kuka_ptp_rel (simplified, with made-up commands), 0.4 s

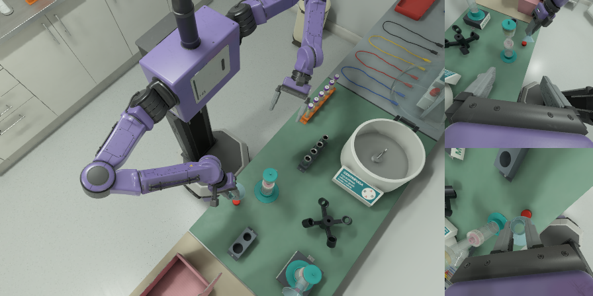R joints 127 74 33 137 45 63 98, 420 -246 111, 37 10 -93, -65 -68 -33, 27. L joints 114 69 69 132 105 50 -42, 406 82 272, 12 -72 -69, -99 -17 0, 94. Torso joints 828. Base. Camera 645 -454 1202, -32 28 -91, 76 65 -7

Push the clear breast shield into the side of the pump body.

R: PTP_REL {A1 -7.18, A2 -2.95, A3 9.69, A4 -1.58, A5 23.07, A6 -15.53, A7 6.39}
R: GRIP(23.2)
L: PTP_REL {A1 -1.50, A2 0.21, A3 -0.55, A4 -0.27, A5 1.19, A6 -0.15, A7 -4.17}
